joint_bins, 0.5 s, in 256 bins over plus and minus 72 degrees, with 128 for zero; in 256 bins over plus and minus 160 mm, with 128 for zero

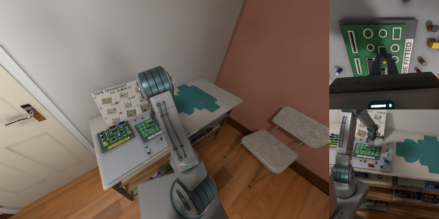R joints -20 37 -19 109 19 37 57, 544 38 59, 0 0 -100, -93 -37 0, 14. Torso joints 511. Base. Camera 3 128 727, 70 -20 -69, -27 -96 0

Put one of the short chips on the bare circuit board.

128 129 127 127 130 128 132 0 128 128 128 128
